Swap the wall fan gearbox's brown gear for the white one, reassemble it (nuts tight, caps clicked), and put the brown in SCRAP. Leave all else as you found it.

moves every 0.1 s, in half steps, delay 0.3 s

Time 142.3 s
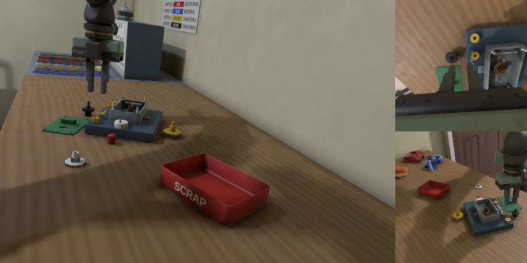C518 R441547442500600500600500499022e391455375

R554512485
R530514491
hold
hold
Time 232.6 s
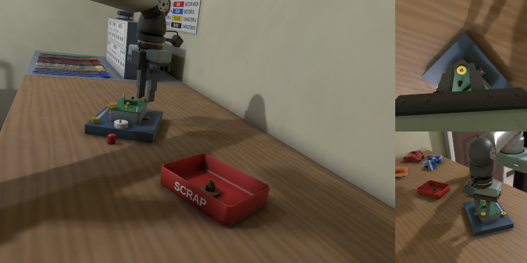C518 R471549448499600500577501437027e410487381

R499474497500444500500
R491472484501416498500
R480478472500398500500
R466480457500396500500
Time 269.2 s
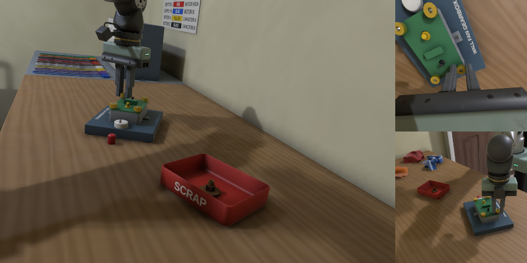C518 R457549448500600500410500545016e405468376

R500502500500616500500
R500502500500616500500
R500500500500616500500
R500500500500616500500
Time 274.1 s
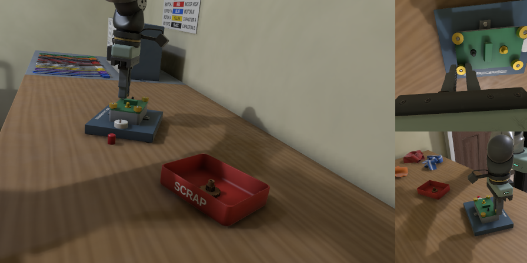C518 R457549448500600500487500401016e413468372

R500500500500616500500
R500500500500616500500
R500500500500614500500
R500500500500614500500e478504514
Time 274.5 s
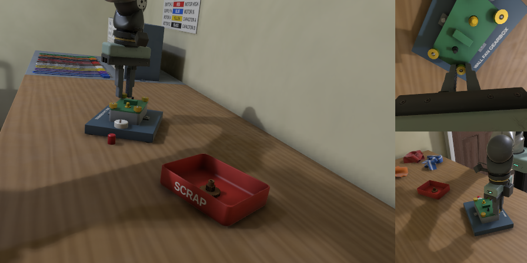C518 R457549448500600500415500448016e409468374

R500500500500616500500
R500500500500616500500
R500500500500616500500
R500500500500616500500
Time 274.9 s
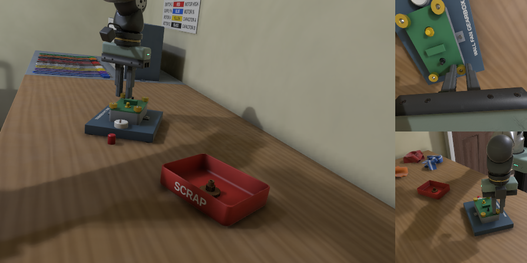C518 R457549448500600500406500534016e405469376

R500500500500614500500
R500500500500614500500
R500500500500616500500
R500500500500616500500
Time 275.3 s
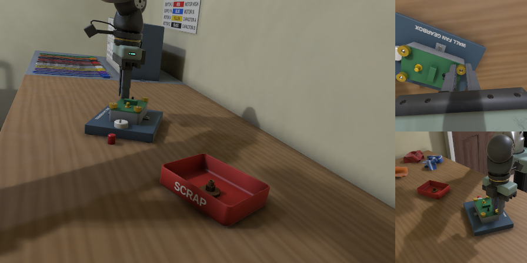C518 R457549448500600500468500595016e402470379

R500500500500614500500e483512513
R500500500500614500500
R500500500500616500500
R500500500500608500511
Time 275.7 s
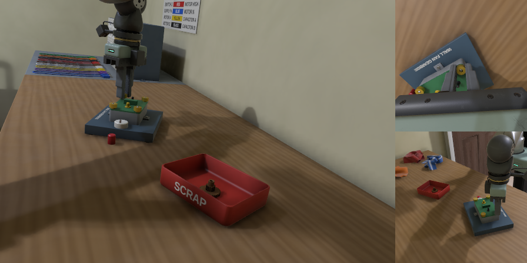C518 R457549448500600500554500584016e399471381

R500500500500566500500
R500500500500522500500
hold
R500500500500490500500
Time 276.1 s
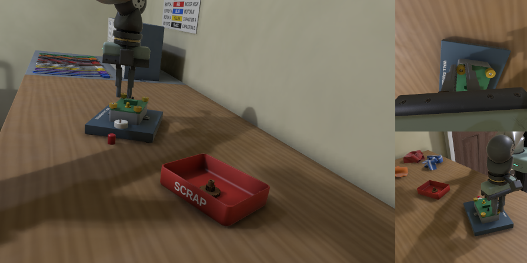C518 R457549448500600500599500513018e396474383

R500500500500450500500
R502500501500406500500
R500500500500388500500
R500500500500384500500e508494494
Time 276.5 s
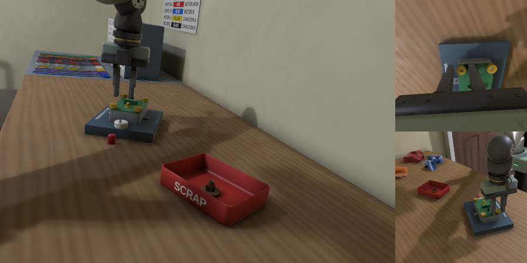C518 R457549448500600500600500506027e396474383

R500498500500384500500
R500500500500384500500
R501500498500386500500
R500500500500386500500
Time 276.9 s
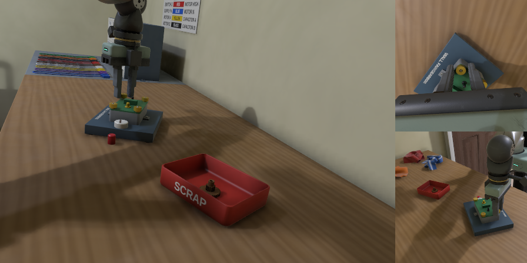C518 R457549448500600500565500576027e398472381

R499500502500384500500
R500500500500384500500
R500500500500386500500
R500500500500386500500
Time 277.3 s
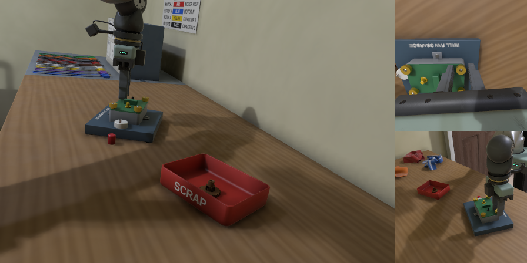C518 R457549448500600500482500598027e402470379

R500500500500384500500
R500500500500384500500e509498493
R500500500500384500500
R498500499500384500500
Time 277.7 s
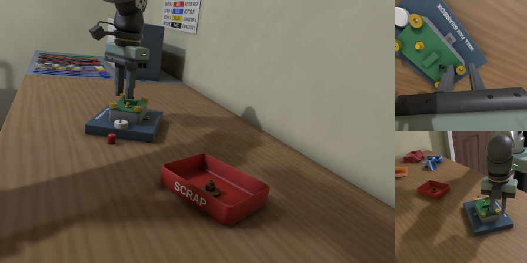C518 R457549448500600500412500547027e406469377

R501500498500386500500
R500500500500386500500
R500500500500384500500
R500500500500384500500
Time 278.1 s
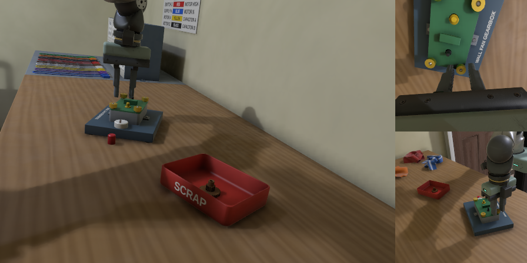C518 R457549448500600500408500460027e409468375

R500500500500386500500
R500500500500392500500
R500500500502434501500
R500500500502478501500
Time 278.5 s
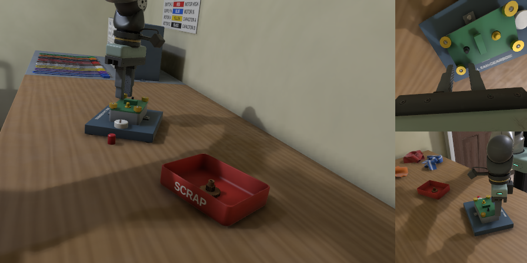C518 R457549448500600500474500403027e413469372

hold
R500500500
R500500500500502500473
hold
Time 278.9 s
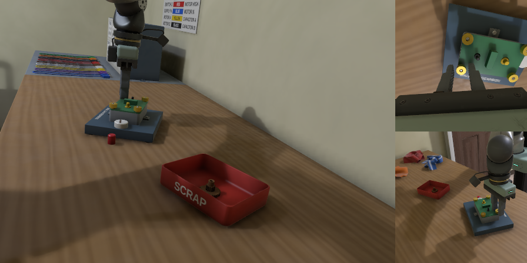C518 R457549448500600500526500403027e415468371

hold
R500500500
R500500500500508500500
R500500500500550500500
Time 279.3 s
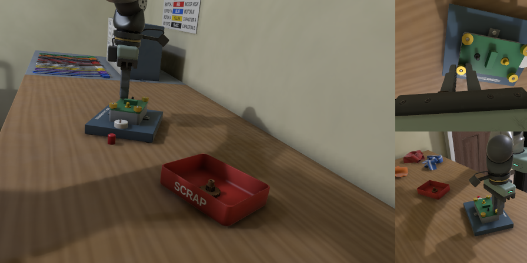C518 R457549448500600500525500403017e415468371

R500500500500594500500
R500500500500612500500e479500518
R500500500500614500500
R500500500498614499500
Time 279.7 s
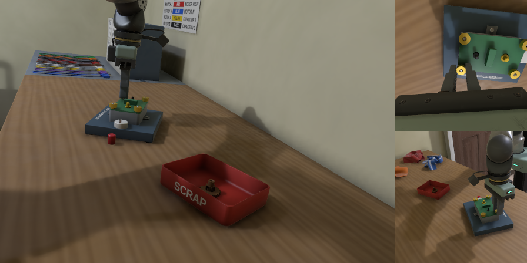C518 R457549448500600500508500400016e414468371

R500500500500616500500
R499500502500616500500
R499500502500616500500
R499500502500616500500
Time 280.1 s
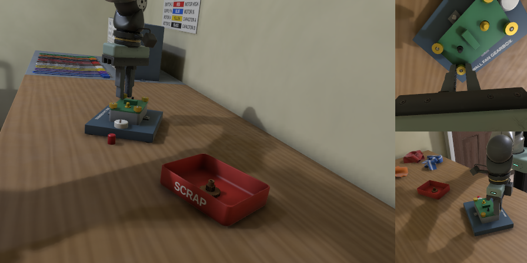C518 R457549448500600500429500430016e410468374

R500500500500614500500
R500500500500614500500
R502500501500616500500
R502500501500616500500
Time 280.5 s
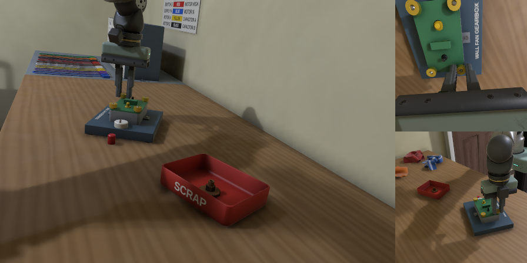C518 R457549448500600500401500513016e407468376

R502500501500616500500e480510514
R502500501500616500500
R502500501500616500500
R502500501500614500500
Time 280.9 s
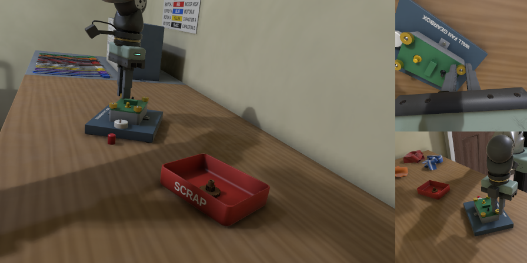C518 R457549448500600500448500585016e403469378

R502500501498614499500
R502500501498616499500
R500500500501616498500
R500500500501616498500
